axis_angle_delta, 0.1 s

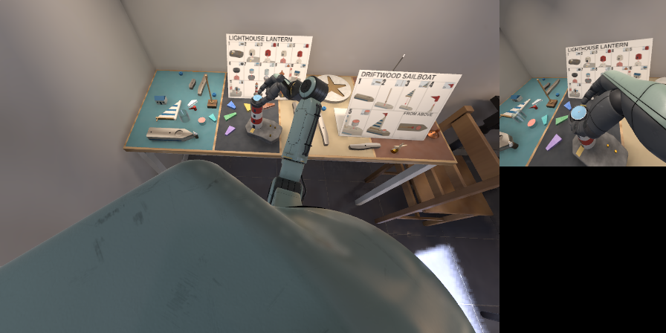R 483 528 213, -51 47 -72, 69 73 0, 30, tips 19 22 149, 19 90 150, 8 53 89, -13 48 80. Base. Head 53 63. Camera 68 51 788, 28 37 -89, 80 -60 0

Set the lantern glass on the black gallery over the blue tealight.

position: 1.8 -1.6 2.1; gripper: 3.3; thumb: 0.0 -0.2 0.0; index: 0.0 0.1 0.0; middle: -0.1 0.0 0.0; ring: 0.0 0.0 0.0
base: 0.0 0.0 0.0
